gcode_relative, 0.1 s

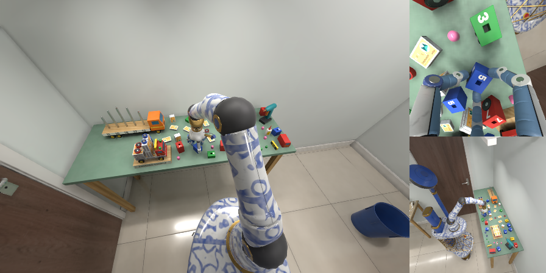R 506 226 41, 1 0 -100, -69 72 0, 44, tips 0 -27 145, 28 14 146, -28 14 146. Base. Camera 18 156 683, 66 4 -75, 6 -100 0

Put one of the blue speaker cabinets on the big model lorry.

G91 G1 X0.0 Y0.0 Z0.0 A0.0 B0.0 C0.0 S24.5
M100 (thumb) 0.0 1.5 -0.9
M100 (index) -2.0 -1.0 -0.9
M100 (middle) 1.7 -0.8 -0.7
